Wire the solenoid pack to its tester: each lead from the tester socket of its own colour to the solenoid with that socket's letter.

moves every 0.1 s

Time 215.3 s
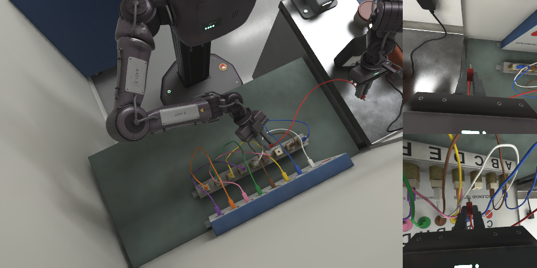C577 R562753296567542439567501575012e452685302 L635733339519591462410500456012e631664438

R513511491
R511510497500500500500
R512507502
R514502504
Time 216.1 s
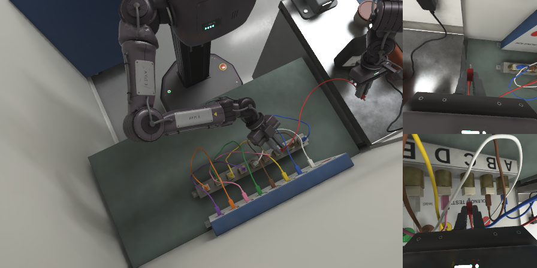C577 R572758295567542439567500574012e460691303 L634732339519591462410500456012e631664438

R499499501
hold
hold
hold
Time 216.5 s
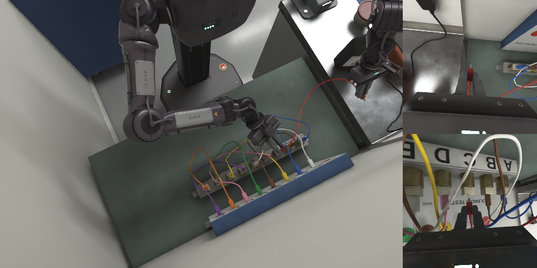C577 R572758295567542439567500575012e460691303 L634732339519591462410500456012e631664438

R497499500 L498499501
R496500500 L497499500
hold
hold
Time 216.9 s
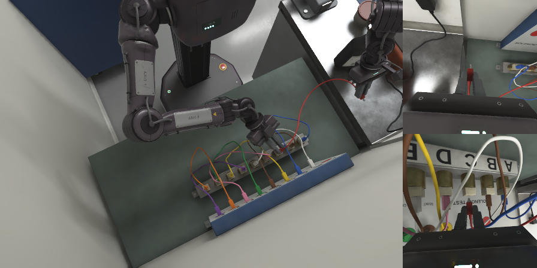C577 R572758295567542439567500575012e460691303 L634732338519591462410500456012e631664438

hold
hold
hold
hold
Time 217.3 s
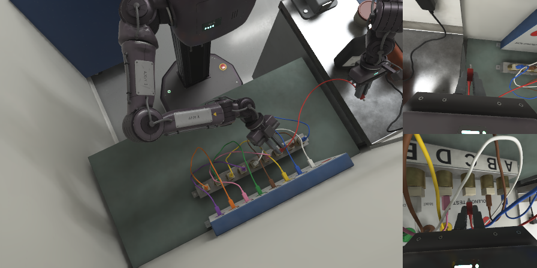C577 R572758295567542439567500575012e460691303 L634732338519591462410500456012e631664438

R499500501e502499500
R500503501e505499500
R499505500
R499505500
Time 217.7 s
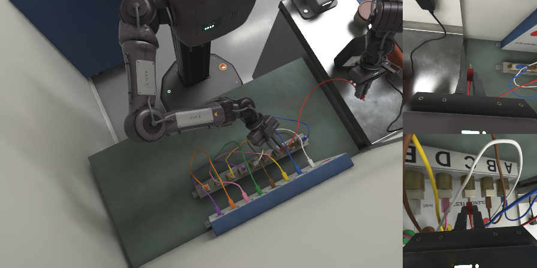C577 R572759295567542439567500575012e461691303 L634733338519591462410500456012e631664438

R498505501
R498505501
hold
hold
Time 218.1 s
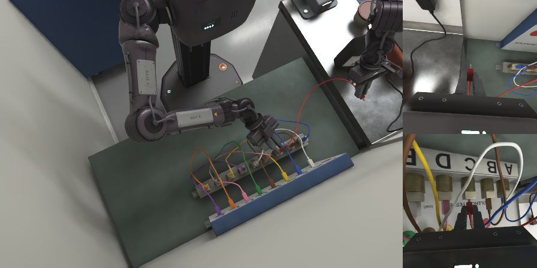C577 R572760295568542439567500574012e462691303 L634732339519591462410500456012e631664438

hold
R499509500
R498514500
R498516500
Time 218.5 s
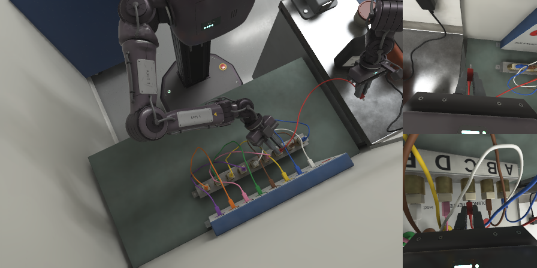C577 R572761295568540439567500574012e463691303 L634732339519590462410500456012e631664438

R499518500
hold
R498513500
R498509500
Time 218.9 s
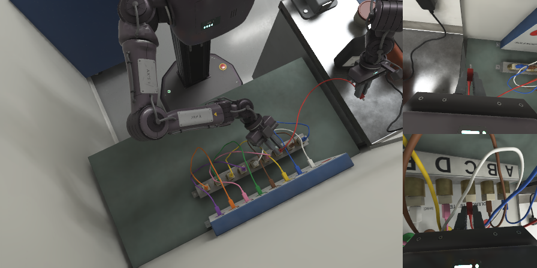C577 R572761295568540439567500574012e463692303 L634732339519591462410500456012e631664437

R498505500
R499503500
R499501500
R499499501
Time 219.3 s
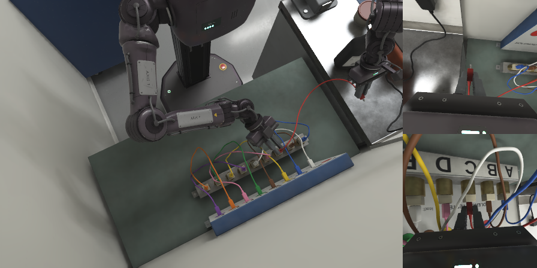C577 R572762295568542439567500574012e462692303 L634733338519591462410500456012e631664438

R499498501e500498500
hold
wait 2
R498498501500500500514
hold
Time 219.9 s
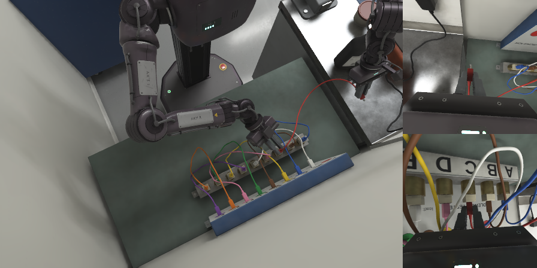C577 R572761295567543440567500575012e462691303 L634732338519591462410500456012e631664438

hold
hold
hold
hold
